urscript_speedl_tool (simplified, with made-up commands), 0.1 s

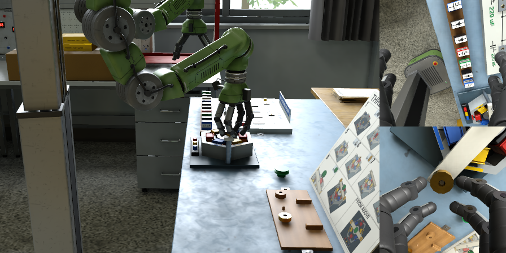R 130 454 1262, 0 100 -1, 75 0 66, 36, tips 19 -27 147, 18 25 147, -18 17 144, -18 -17 144. L 17 333 1773, 0 100 0, 95 0 -32, 126, tips 18 74 147, 18 -74 147, -18 -74 147, -18 74 147. Base. Camera 574, 0 33 94, 100 0 0

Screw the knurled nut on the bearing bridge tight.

right: speedl(in_tool([0.005, 0.037, -0.003, -0.04, -0.02, -2.19]), a=5)
right: rq_move(184)
right: set_thumb([0.000, 0.014, 0.005])
right: set_index([0.000, 0.000, 0.000])
right: set_middle([0.000, 0.000, 0.000])
right: set_ring([0.000, 0.000, 0.000])
left: speedl(in_tool([0.000, 0.000, 0.000, 0.00, 0.00, 0.00]), a=5)
left: rq_move(0)
left: set_thumb([0.000, 0.000, 0.000])
left: set_index([0.000, 0.000, 0.000])
left: set_middle([0.000, 0.000, 0.000])
left: set_ring([0.000, 0.000, 0.000])
set_base([0.000, 0.000, 0.00])
